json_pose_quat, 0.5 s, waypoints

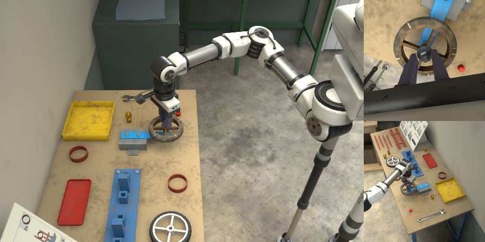R 737 -136 109, 0 0 -100, 57 -82 0, 26. Base. Camera 698 799 1013, -1 -72 -69, -100 2 0
{"arm": {"position": [0.737, -0.136, 0.109], "rotation": [0.001, 0.954, 0.301, -0.001], "gripper": 0.026}, "base": [0.000, 0.000, 0.000]}

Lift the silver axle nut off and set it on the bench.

{"arm": {"rotation": [0.001, 0.969, -0.245, -0.002]}}
